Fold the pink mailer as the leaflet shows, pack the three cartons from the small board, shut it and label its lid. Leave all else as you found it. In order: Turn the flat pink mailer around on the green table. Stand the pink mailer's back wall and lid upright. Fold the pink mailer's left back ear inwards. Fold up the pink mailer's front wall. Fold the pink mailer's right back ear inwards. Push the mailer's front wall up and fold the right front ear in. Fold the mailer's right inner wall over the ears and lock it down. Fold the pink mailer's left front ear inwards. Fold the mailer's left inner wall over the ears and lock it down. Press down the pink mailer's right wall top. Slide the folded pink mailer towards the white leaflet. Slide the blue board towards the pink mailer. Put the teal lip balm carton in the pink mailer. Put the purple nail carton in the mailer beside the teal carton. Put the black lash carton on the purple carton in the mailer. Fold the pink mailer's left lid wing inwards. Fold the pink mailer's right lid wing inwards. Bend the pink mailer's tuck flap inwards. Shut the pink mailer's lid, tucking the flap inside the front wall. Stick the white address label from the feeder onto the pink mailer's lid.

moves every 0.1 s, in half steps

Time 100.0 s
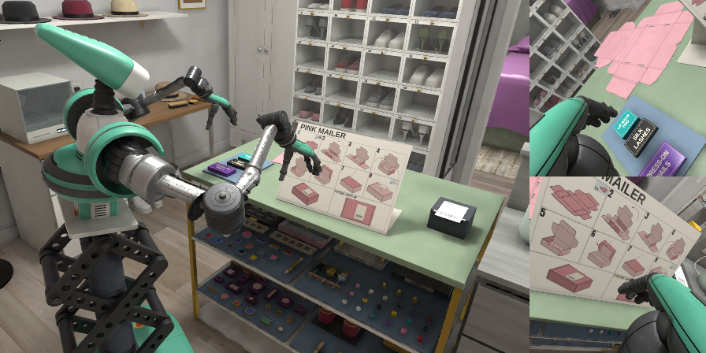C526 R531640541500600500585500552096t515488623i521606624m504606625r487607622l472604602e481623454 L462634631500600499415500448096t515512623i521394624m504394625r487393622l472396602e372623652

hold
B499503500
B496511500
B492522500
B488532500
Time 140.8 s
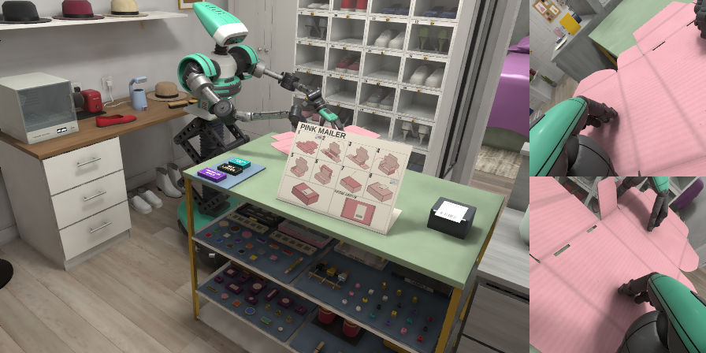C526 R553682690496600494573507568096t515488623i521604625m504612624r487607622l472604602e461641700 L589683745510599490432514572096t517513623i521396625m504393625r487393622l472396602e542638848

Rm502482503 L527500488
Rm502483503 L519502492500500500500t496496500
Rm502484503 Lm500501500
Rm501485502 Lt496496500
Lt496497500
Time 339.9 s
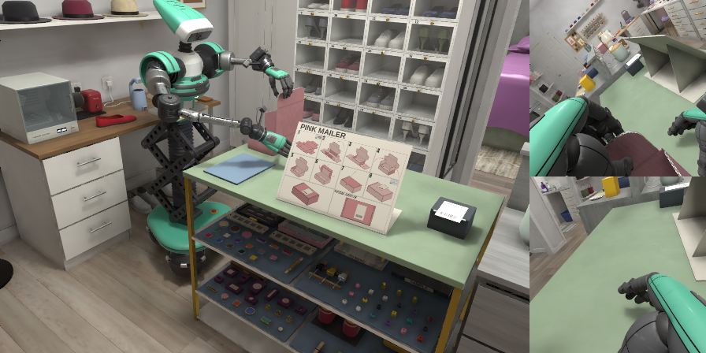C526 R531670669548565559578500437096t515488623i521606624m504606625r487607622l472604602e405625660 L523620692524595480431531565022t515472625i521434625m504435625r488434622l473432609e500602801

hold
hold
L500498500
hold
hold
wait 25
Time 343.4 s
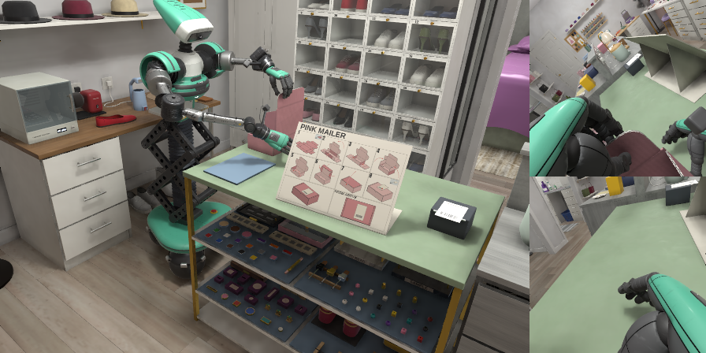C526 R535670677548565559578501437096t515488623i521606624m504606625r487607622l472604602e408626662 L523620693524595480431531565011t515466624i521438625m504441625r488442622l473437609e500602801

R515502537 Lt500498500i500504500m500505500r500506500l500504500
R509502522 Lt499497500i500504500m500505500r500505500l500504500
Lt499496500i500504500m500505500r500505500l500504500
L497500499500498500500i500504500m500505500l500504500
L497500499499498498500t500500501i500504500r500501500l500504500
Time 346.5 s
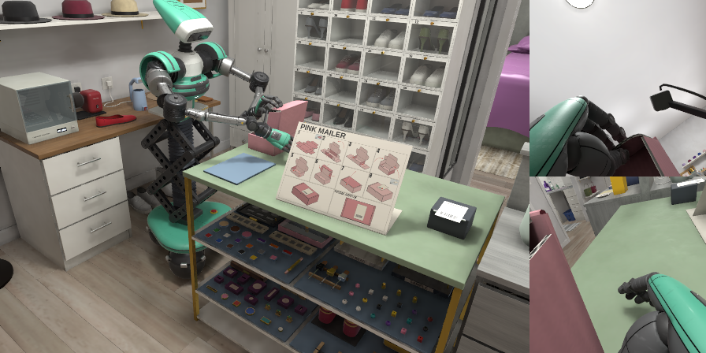C526 R536671681547565560578500438096t516493623i521606624m504606625r487607622l472604602e411626663 L518635697578503437502600507000t515461624i524448624m502450624r487450621l473449608e497631808

Lt503466483i496513494
hold
hold
hold
Rt500499500 Lt502466482i495514493m503512493
hold
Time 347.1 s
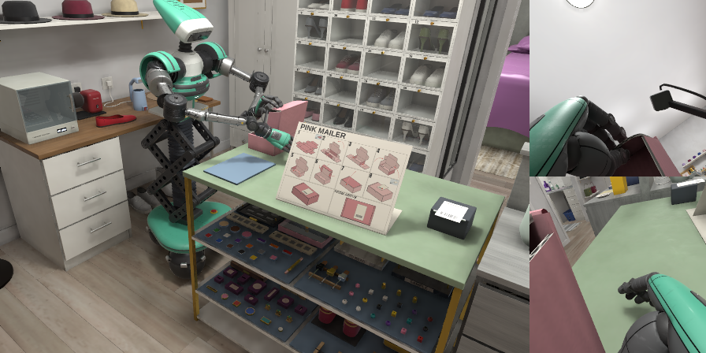C526 R536671681547565560578500438096t516493623i521606624m504606625r487607622l472604602e411626663 L518635697578503437502600507000t515460624i520448624m505449625r487450621l473449608e497631808

hold
Li501516492m498512493
hold
hold
Li499514493
hold
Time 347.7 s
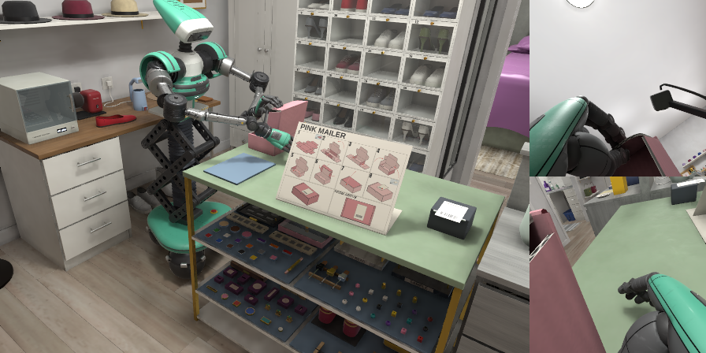C526 R537671681547565560578500438096t516493624i521606624m504606625r487607622l472604602e411626663 L518635697578503437502600507000t515461624i522448624m509448625r487450621l473449608e497631808

hold
hold
hold
hold
Lm496514492
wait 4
L496486500511496512500t501476489i497510496m497511494
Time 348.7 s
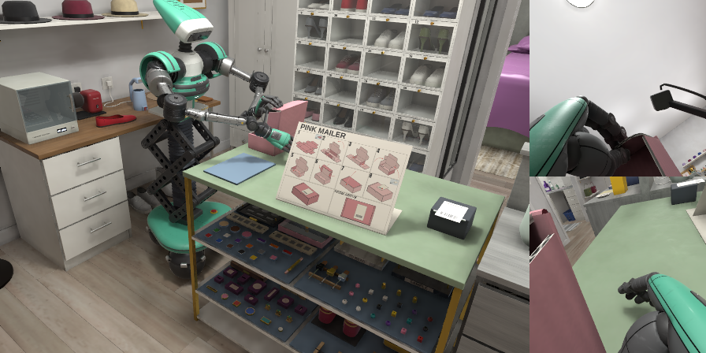C526 R536671681547565560578500438096t516493624i521606624m504606625r487607622l472604602e411626663 L518635697578503437502600507000t516460624i523448624m508449625r487450621l473449608e497631808

L491468505520496525500t500493498i499503499m499503499r500501500
R500500500 L491462505525498530500t500501500i500499500m501499500r500499500l500499500
Rt500497500 L496470505525498530500t500501500i501499500m503498500r500499500l500498500
Rt500496500 L498474501523500531500t500501500i501498500m501498500r500498500l500497500e511468512
Rt499496500 L500478500523500531500t500502500i501498500m501497500r500497500l500497500e511466508
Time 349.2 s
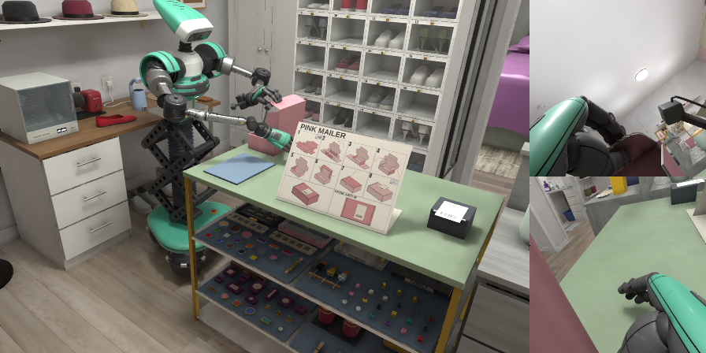C526 R537671681548565560578500437096t516491624i521606624m504606625r487607622l472604602e411626663 L517628698575534442478594526002t516463625i524446625m507447625r487448621l473447608e500626814

Rt499496499 L500478500523500531500t500506500i500493500m501493500r500493500l500492500e509466504
L498478501525500530500t499512499i499487500m500487500r500487500l500489501e509468500
Rt500497499 L495470503522500529500t499515500i500483501m499484500r500483500l499484501e508464498
L489468508523500531500t499515500i498484501m498486500r500482500l500483501e507462496
Rt500498499 L481462515523500531500m497489500r501489500l500486500e505458497
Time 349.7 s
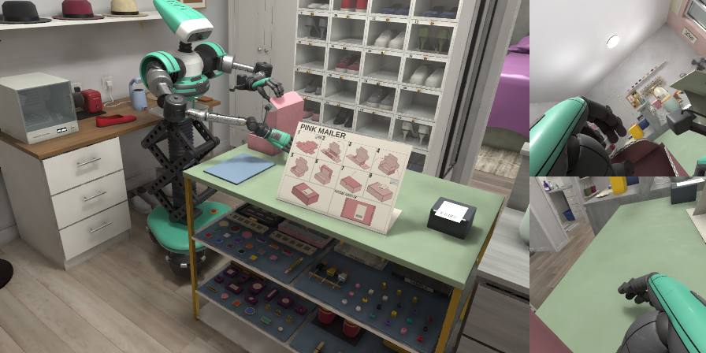C526 R537671681547565560578500437096t515488623i521606624m504606625r487607622l472604602e411626663 L516624698563560451456580542029t515476624i524431625m507432625r487433621l472432610e502616814

L475458518525500530500t500505500r501493500
L492452511523500531500i499499500
Rt500499500 L515448499523500531500m499499500
L545446487523498531500
L562446481523496531500
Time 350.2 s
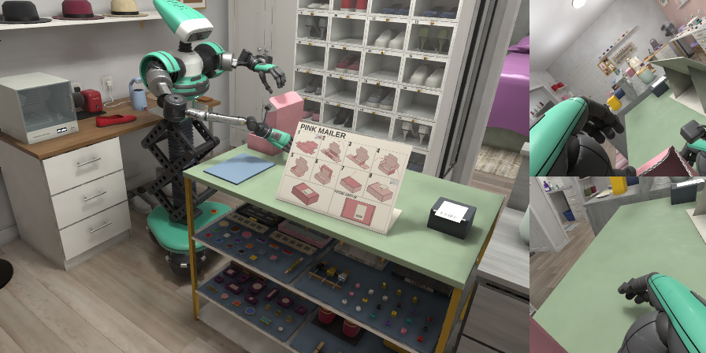C526 R537671681548565560578500437096t515487623i521606624m504606625r487607622l472604602e411626663 L515613701544583466438555556044t515483624i521424626m504424625r488423621l472422609e502605810

L559458480521498532500e488452456
Rt500501500 L544474481521498532500e485458458
L528496485520498530500
L519514488522500529500
L513536491522500529500
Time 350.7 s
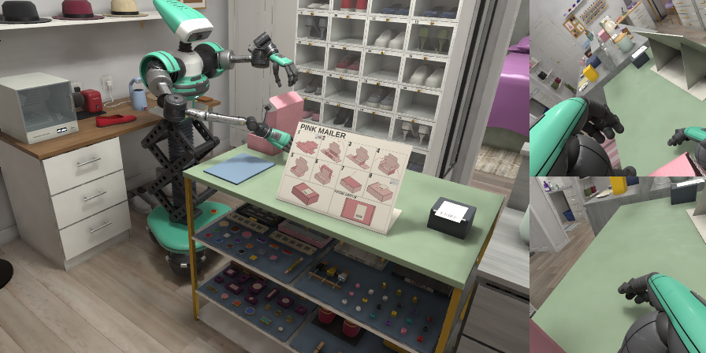C526 R537671681548565560578500437096t515488623i521606624m504606625r487607622l472604602e411626663 L527608697516598488425520563044t515483624i521424626m504424625r488423621l472421609e499596798

L510546493521500527500
L504534495514500518500
hold
hold
hold
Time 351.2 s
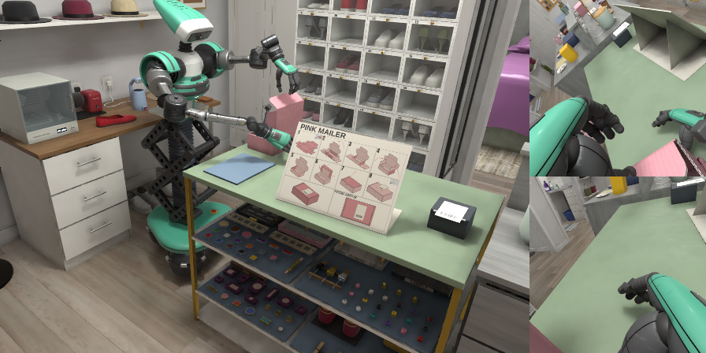C526 R537671681547565560578500437096t515488623i521606624m504606625r487607622l472604602e411626663 L528614696502600498423503564044t515483624i521424626m504424625r488423621l472421609e496596792

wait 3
L499500498
hold
hold
L500500500
hold
hold
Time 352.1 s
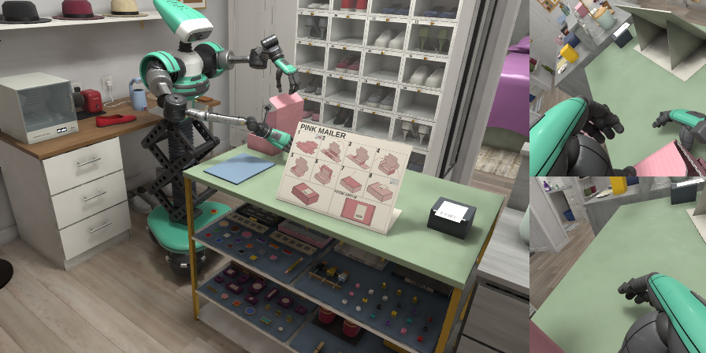C526 R537671681548565560578500437096t515488623i521606624m504606625r487607622l472604602e411626663 L528614696503600498423504564044t515483624i521424626m504424625r488423621l472421609e496597792

hold
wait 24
L493526504504502503500
R498500501 L487552509505504504500
R498500501 L477556517
R498500501 L470542525501500502500
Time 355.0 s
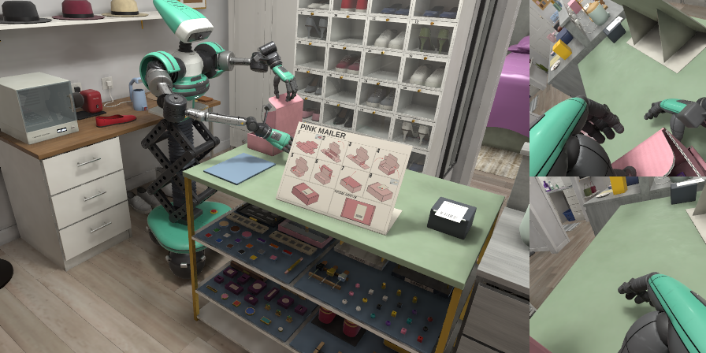C526 R536671681547565560578500437096t515488623i521606624m504606625r487607622l472604602e410626663 L524623698501600499424501565044t515483624i521424626m504424625r488423621l472421609e498601795

L457532534501500502500e517520541
L450528542
R498498501 L448524543498500496500
L453524540493500490500
L458526536486500482500
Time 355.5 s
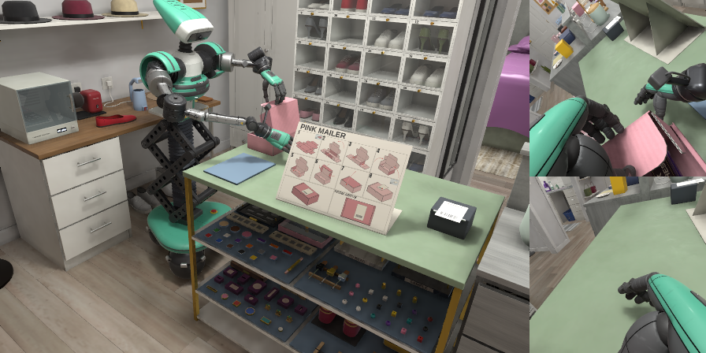C526 R536671681548565560578500438096t515488623i521606624m504606625r487607622l472604602e410626663 L512630708505600496424507565043t515482624i521424626m504424625r488423621l472421609e502607806

L463528533480500475500
L466530529477500469500
L469532528475500470500t501501500
L470534525476500472500
L472538524478500471500e497530538
